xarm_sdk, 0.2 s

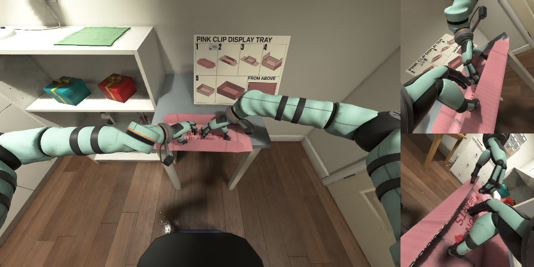R 530 -60 813, 1 2 -100, 5 100 2, 81, tips 13 -6 103, 18 89 104, 4 89 106. L 495 42 854, 24 -21 -95, -69 65 -32, 34, tips 14 -18 104, 18 -64 105, 4 -66 105. Base. Head 0 39. Camera 198 0 1266, 61 0 -79, 0 -100 0
right.set_servo_cartesian([529.9, -60.0, 812.6, 178.6, 0.3, 177.0])
right.set_gripper_position(850)
right.move_thumb(13.4, -6.3, 102.8)
right.move_index(18.1, 89.1, 104.3)
right.move_middle(3.9, 89.1, 105.6)
left.set_servo_cartesian([495.2, 41.9, 854.3, -161.5, 1.0, -133.2])
left.set_gripper_position(360)
left.move_thumb(13.5, -18.5, 103.6)
left.move_index(17.7, -64.0, 105.3)
left.move_middle(3.6, -66.4, 104.7)
base.move(0.0, 0.0, 0.0)
head.move(0.1, 39.0)

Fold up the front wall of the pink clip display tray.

right.set_servo_cartesian([528.8, -61.3, 804.4, 180.1, -0.1, 177.2])
right.move_thumb(12.6, -6.1, 102.8)
right.move_index(18.1, 89.2, 104.3)
right.move_middle(4.9, 84.6, 107.5)
left.set_servo_cartesian([482.3, 48.2, 853.9, -166.5, 0.4, -140.5])
left.set_gripper_position(533)
left.move_thumb(12.0, -4.9, 104.6)
left.move_index(17.7, -68.1, 105.2)
left.move_middle(3.6, -68.6, 105.2)
base.move(-0.2, 0.0, 0.0)
